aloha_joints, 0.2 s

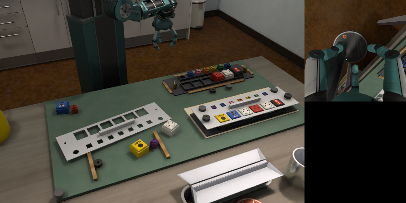R joints -81 -13 102 39 -75 103, 53 262 847, 1 5 -100, 88 -47 -1, 72, tips 0 -44 153, 38 22 152, -38 22 153. Torso joints 821. Base. Camera 827 -753 1457, -51 61 -61, 77 64 -1
[-1.419, -0.227, 1.786, 0.674, -1.302, 1.791, 0.48, 0.000, -0.044, 0.153, 0.038, 0.022, 0.152, -0.038, 0.022, 0.153, 0.821, 0.000, 0.000, 0.000]

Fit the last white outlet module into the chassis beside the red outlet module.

[-1.200, -0.251, 1.811, 0.714, -1.522, 1.468, 0.48, 0.000, -0.044, 0.153, 0.038, 0.022, 0.153, -0.039, 0.022, 0.152, 0.821, 0.000, 0.000, 0.001]
